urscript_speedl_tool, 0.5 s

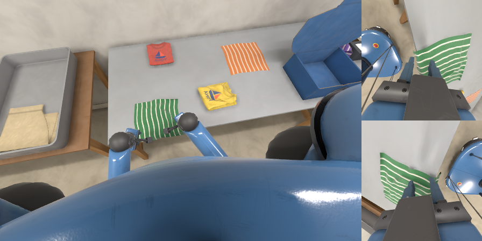R -1 731 300, -13 93 35, 57 36 -74, 40. L -227 733 224, -2 93 36, 19 -35 92, 40. Base. Camera 1594, 0 92 40, 100 0 0

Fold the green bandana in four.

speedl(in_tool([0.002, -0.096, 0.037, -0.12, -0.05, -0.57]), a=5) # right
rq_move(146) # right
speedl(in_tool([-0.014, 0.006, 0.004, 0.15, -0.08, 0.47]), a=5) # left
rq_move(147) # left
set_base([0.000, 0.000, 0.000])
